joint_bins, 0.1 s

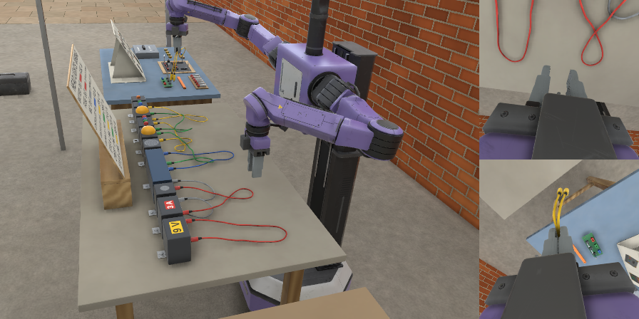R joints 143 73 45 63 -35 -129 -38, 458 -626 1061, 0 0 -100, 94 -34 0, 6. L joints 129 94 59 131 -46 -120 80, 365 358 947, 0 0 -100, 3 -100 0, 30. Torso joints 704. Base. Camera 722 1394 1569, -25 -84 -47, -96 26 5

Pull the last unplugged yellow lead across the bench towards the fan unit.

128 128 128 128 128 128 128 0 128 128 128 128 128 128 128 81 128 128 128 128
